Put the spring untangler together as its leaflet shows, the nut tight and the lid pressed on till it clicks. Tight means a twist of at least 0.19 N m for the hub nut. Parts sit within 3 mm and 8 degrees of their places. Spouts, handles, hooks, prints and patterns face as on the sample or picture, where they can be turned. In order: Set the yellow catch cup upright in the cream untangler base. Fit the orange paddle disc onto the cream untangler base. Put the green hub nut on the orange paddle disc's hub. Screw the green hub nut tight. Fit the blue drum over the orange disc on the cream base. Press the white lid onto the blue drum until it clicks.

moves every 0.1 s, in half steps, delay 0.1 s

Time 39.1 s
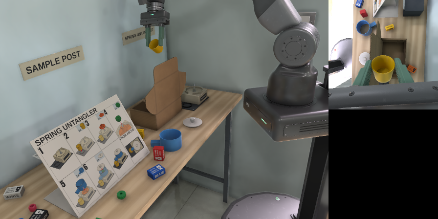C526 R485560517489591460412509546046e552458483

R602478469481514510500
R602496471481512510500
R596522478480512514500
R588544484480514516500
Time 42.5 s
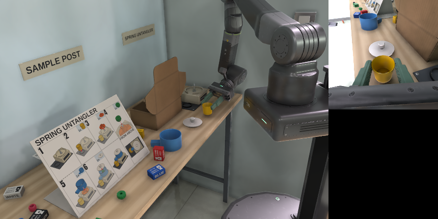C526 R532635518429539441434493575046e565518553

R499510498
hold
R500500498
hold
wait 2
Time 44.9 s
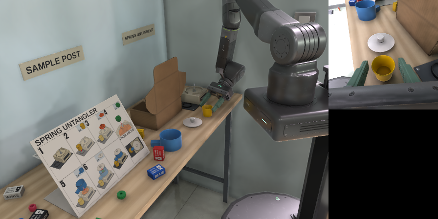C526 R532636518437557448435497575061e561509547

R502500499521500472500
R502498499519500472500
R502498500518500476500
R500498500514500483500
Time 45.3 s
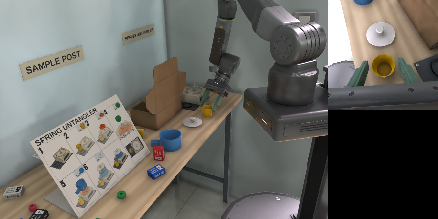C526 R532636518450576457434499575061e554498538

R500498498509500488500
hold
hold
hold
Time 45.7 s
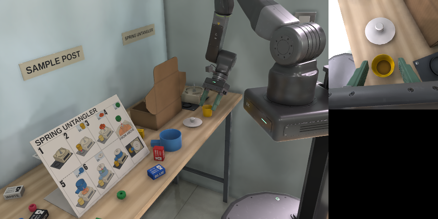C526 R532636518455580460434500575061e552495535

R500500498500500500481
hold
hold
hold
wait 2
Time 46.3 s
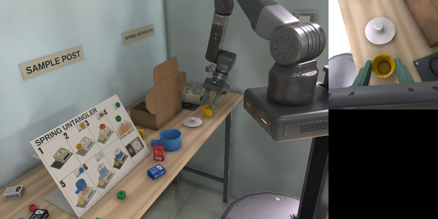C526 R532636518455580460434500575045e551495535

hold
R500498498500500500495
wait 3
R498478510500498500500
R490460524500494500500
R482468543500490500500
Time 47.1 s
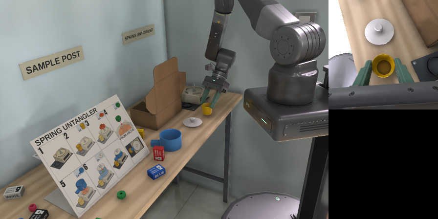C526 R531632521456580459432500574045e552491533

R474488558500488500500
R467498562500488500500
R461498559502490500500
R462498546502492500500
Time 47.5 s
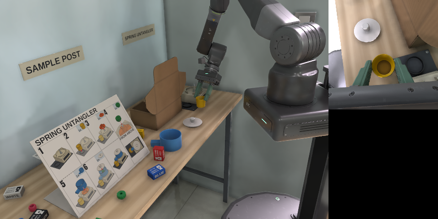C526 R524630534459580456426500567045e550493533

R463500534
R462500530500498500500
R461498526
R462500522
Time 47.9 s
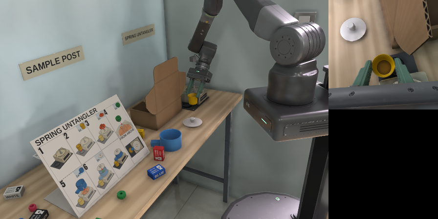C526 R516630542461580454424500565045e546496533

R469500517
R484498508
R496498501
hold
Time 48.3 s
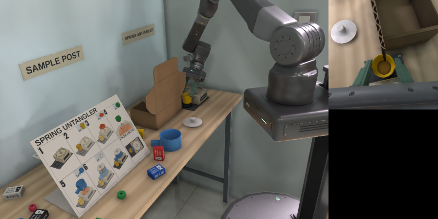C526 R511630544461580455425500566045e544497533

hold
R500510500502500500500
R500522500504500501500
R500524498
R502518499
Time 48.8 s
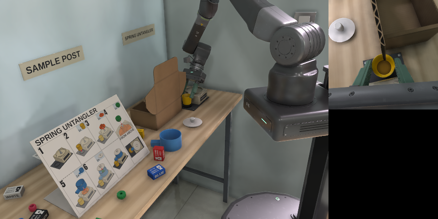C526 R511634544460580456424499566045e543500534

R500508498
R499506496
hold
hold
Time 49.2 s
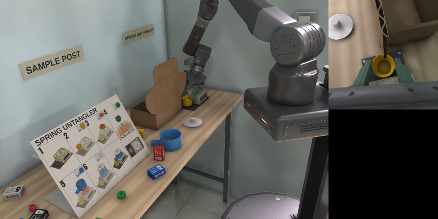C526 R512635545461582457425498566045e543500534

R500500498500500500500
hold
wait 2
R500498498
hold
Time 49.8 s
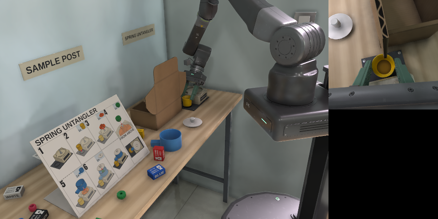C526 R511635545461582457425498566045e543500534

hold
hold
R500500498500500500510
R500500498500500500508
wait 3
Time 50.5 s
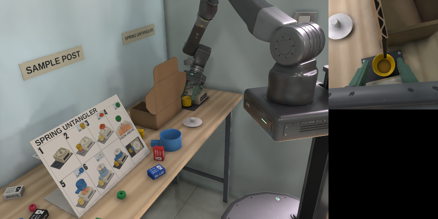C526 R512635545461582458425498566054e543500534

hold
hold
hold
R504468501496498501500
R506436508495502503500
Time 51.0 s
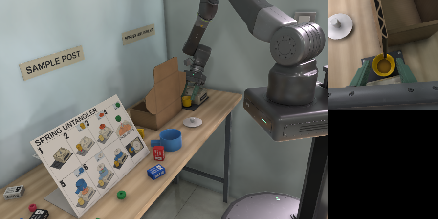C526 R512632545461581456424499565053e544498533

R513422524498514501500
R516426535498526501500
R513446540498532501500
R507470541497536503500
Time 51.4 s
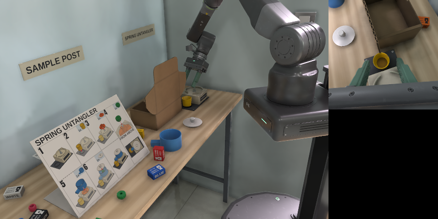C526 R514617552453580462437499577053e552488530

R492484543499538504500
R478488548500538502500
R461488550500538502500
R451490552499538504500
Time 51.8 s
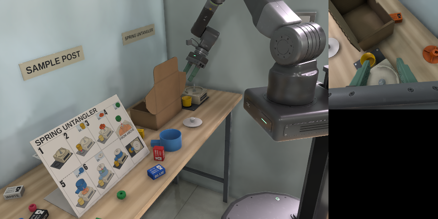C526 R510614563442578477462499592053e555487530

R444498554499538504500
R443506558500538502500
R446520561500538502500
R449532566499538504500
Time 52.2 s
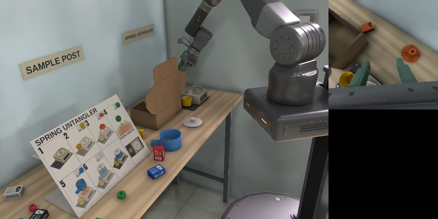C526 R498616576437577493490500599053e551491532

R455546567501538504500
R461552567501536502500
R470548557501530502500
R480538542501522502500
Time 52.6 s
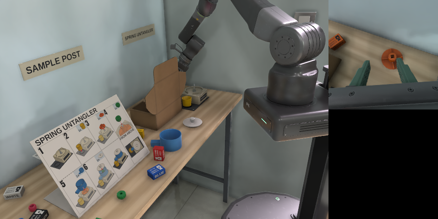C526 R489627591436576510516500599053e545502537

R491520520502512500500
R499504506
hold
R502500499
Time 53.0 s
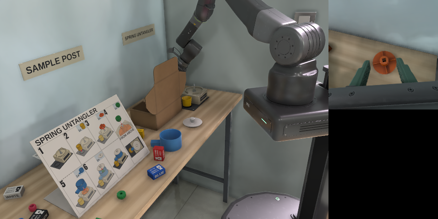C526 R488629594436576514521500598053e544505538

hold
hold
R492514500500500500494
R483532502
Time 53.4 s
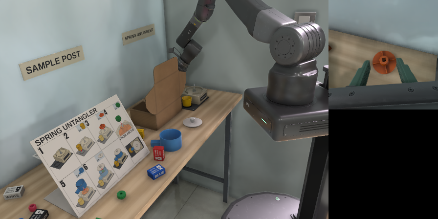C526 R487631594436576514521500598053e543507538

R481540504
R481536504
R485528503
R489520502
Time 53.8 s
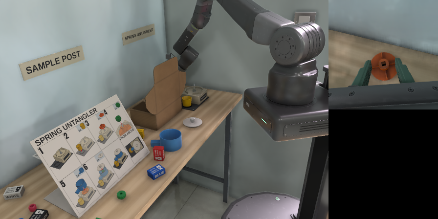C526 R483639595436576514521500598047e540514540

R496510501
hold
hold
hold
R500498498
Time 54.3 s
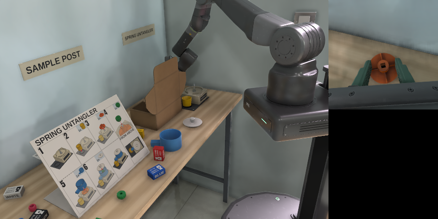C526 R482641595436576514521500598047e539516540

R500498498500500500471
hold
hold
hold
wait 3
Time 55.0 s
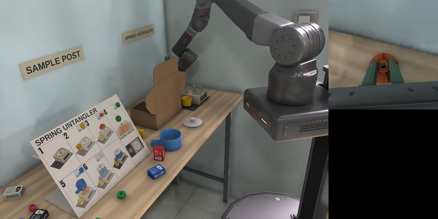C526 R482641595436576514521500598022e539516540

hold
R500498498500500502496
hold
R502498499500500500500
hold
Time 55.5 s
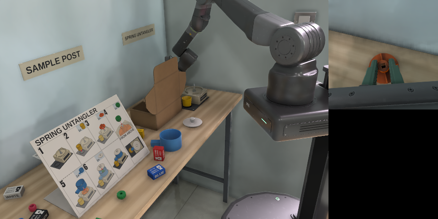C526 R482641595436576514521500598022e539516541

hold
R503466497500502500500
R511436490500504500500
R529424472500512500500
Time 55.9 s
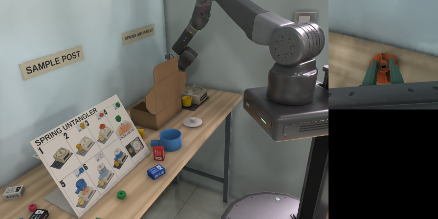C526 R483634594436576515523500597022e540510538

R552432455500522500500
R566438448500524500500
R573444445500522500500
R577450446500522500500
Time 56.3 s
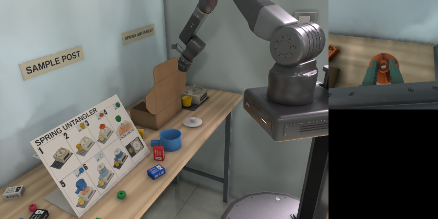C526 R496620584440575526539500592022e548491530

R578452447498522500500
R577456442498522500500
R578462440500524500500
R572482441500526500500
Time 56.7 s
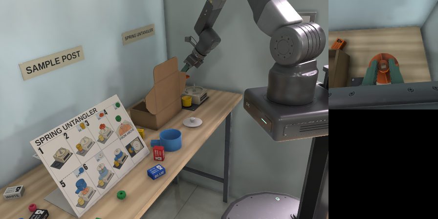C526 R513611571445576536555500584022e559477522

R561504443500524502500
R538524462500518502500
R516534483500510500500
R503526495
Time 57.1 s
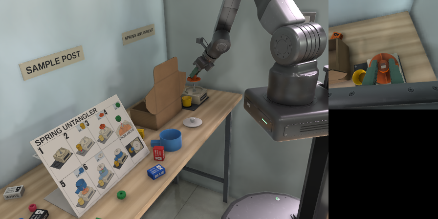C526 R522614563451576543566500575022e565478525

hold
hold
hold
R498506500
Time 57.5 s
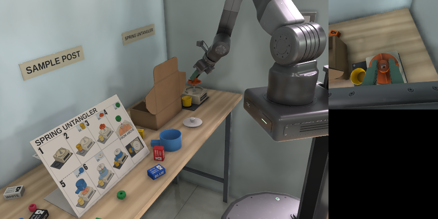C526 R522616563451576543566500575022e565479527

R498516501502500499500
R500524502
R500530500
R500528498
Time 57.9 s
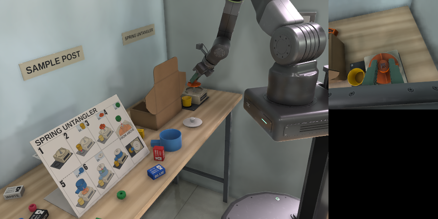C526 R521621564451576544566499575022e564483531

R500524498
R500520498
R500516498
R500514498
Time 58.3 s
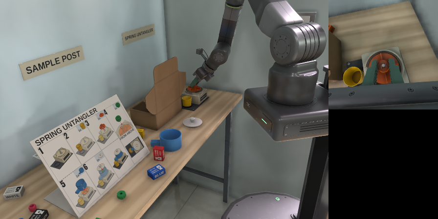C526 R521626564451575544566499575022e563488535

R500512498
R500506498
hold
hold
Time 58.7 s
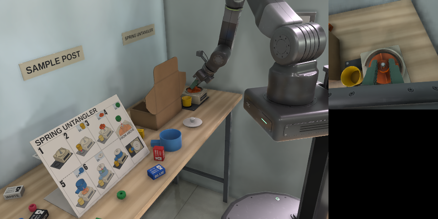C526 R521627564451575544566499575022e563490536

R500502498500500500517
hold
hold
hold
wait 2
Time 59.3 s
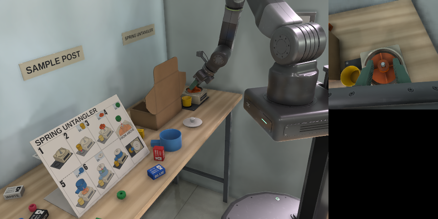C526 R521628564451575544566499575039e563490537

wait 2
R509466490500500500508
R517434479500498500500
R516424461501486496500
R506434448502474490500
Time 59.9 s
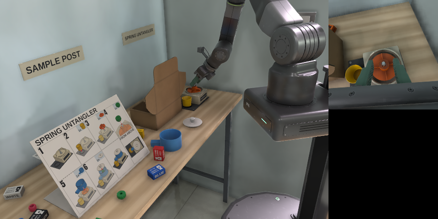C526 R524618560450575543565499576047e566479527

R497452442503468488500
R492468438505466489500
R490476438505464489500
R490476440505464487500
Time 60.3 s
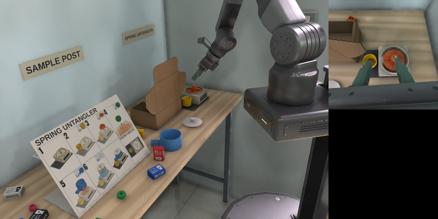C526 R523609548447579533544492590047e564469514

R488478439505464487500
R488480438503464488500
R486484437503464488500
R485486435505464489500
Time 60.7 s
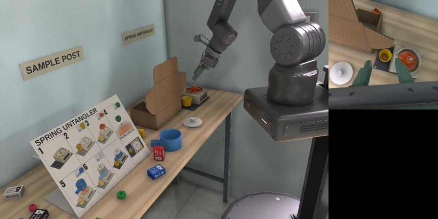C526 R520604535447583520516486598047e561463502

R483490432505464489500
R483492432505464489500
R481496432504462491500
R479496431504462491500
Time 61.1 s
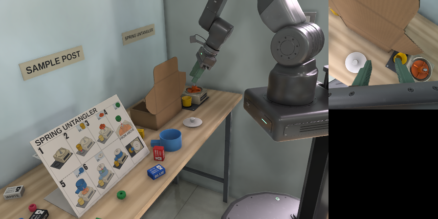C526 R516602520451586509487483598047e557460492

R479498431505464489500
R480500429505464489500
R480502429504464491500
R477502431506464491500
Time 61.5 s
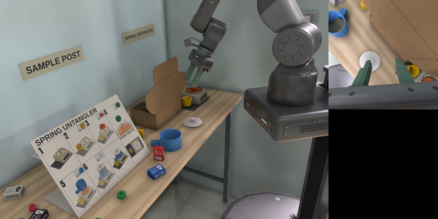C526 R511602505457590499459482589047e551458483

R477502431506464491500
R476504428506464491500
R476506428507464489500
R475506430507464489500
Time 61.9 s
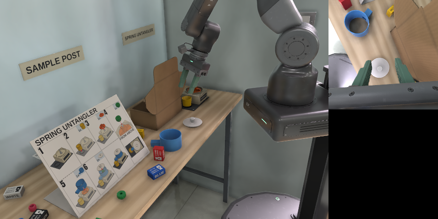C526 R506603490465593492435481573047e545459472

R475506430506464491500
R476506428506464493500
R474508428506464493500
R472508428508464492500
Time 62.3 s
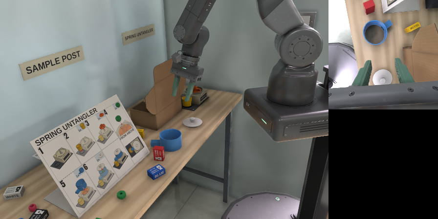C526 R500605474474596489416483552047e540460461

R470508427508464492500
R468510427508464494500
R466512426507464496500
R465512424507464496500
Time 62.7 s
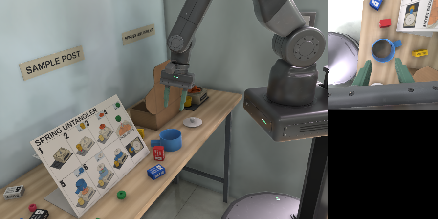C526 R493607458483598489404487525047e534464450

R463514421508462494500
R458514418508462494500
R454516417507464496500
R450518416507464498500
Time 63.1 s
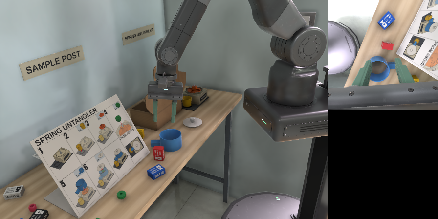C526 R483611441491599492401491496047e528470437

R447522413507466498500
R443524412507468498500
R440524414507468498500
R440524416505468497500
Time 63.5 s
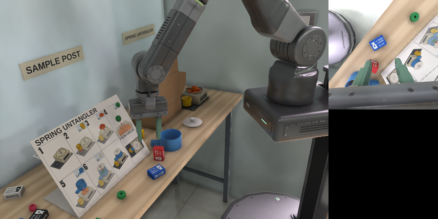C526 R471616422495600496405494470047e521479424

R440524416503470497500
R439526418505472497500
R447538428505474497500
R459550441502478499500
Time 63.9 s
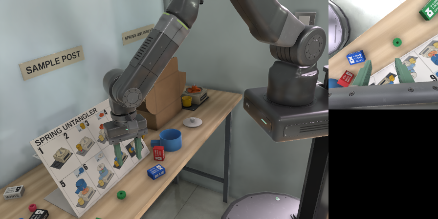C526 R457622403499600500414499449047e514493413

R475554467500488500500
R492550490
R502530500
hold
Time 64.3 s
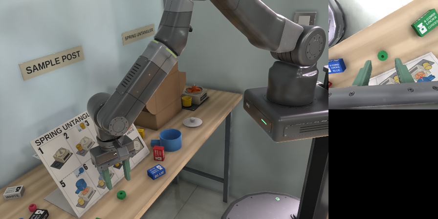C526 R452634397500600501418501443047e509503409

hold
hold
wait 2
R501498504
hold
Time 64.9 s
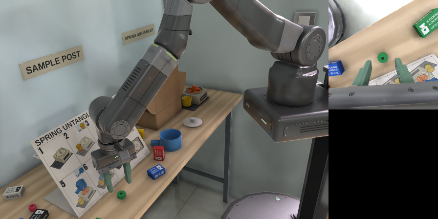C526 R452634397500600500418500443047e509503409

R503496505
hold
R501498502
hold
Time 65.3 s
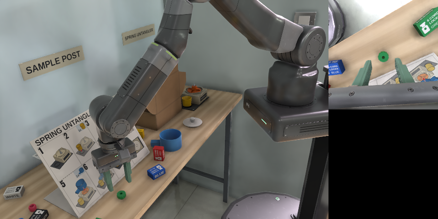C526 R452633398500600500418500443047e509502410

R502514500
R502536500
R501548502
R500542502
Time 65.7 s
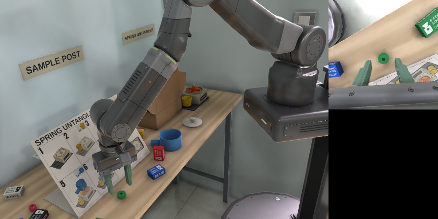C526 R452639397500600500418500443047e507507408

R500526500
R502510500
hold
R501498502
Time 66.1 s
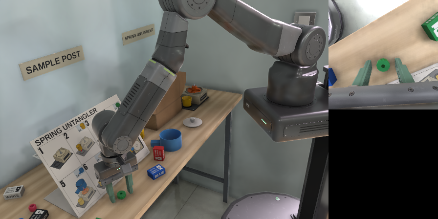C526 R452644397500600500418500443047e506510408

hold
R501498502500500500468
hold
hold
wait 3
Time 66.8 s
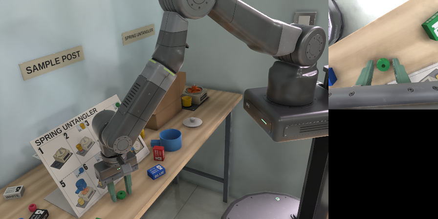C526 R452644398500600500418500443026e506510408

hold
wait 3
R503466503500498500500
R506434508500494500500
R518426527500482500500
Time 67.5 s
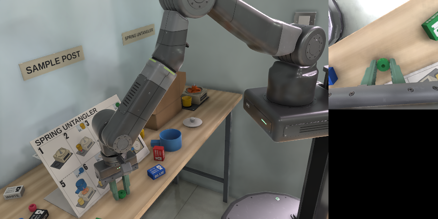C526 R452639398500600500419500442026e508504409

R529438544500470500500
R533456551500466500500
R535474553500464498500
R535482553500462498500
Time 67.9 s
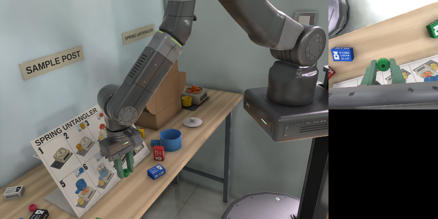C526 R459628407500600500434500425026e513493416

R535484553500464500500
R536484554500464500500
R536484554500462500500
R536484554500464500500
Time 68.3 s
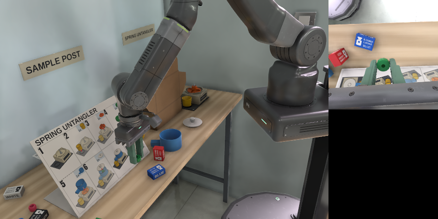C526 R466624418500600500458500409026e515486423

R540484557502464500500
R541486561502462500500
R543486562500462500500
R544486564500464500500
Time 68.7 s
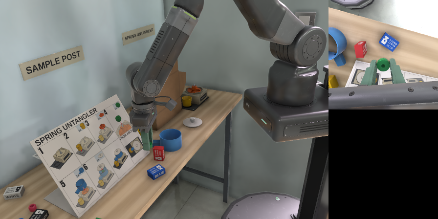C526 R475621431500600500485500401026e519480430

R546486566500464500500
R547486569502464500500
R549488571502464499500
R550488574500462498500
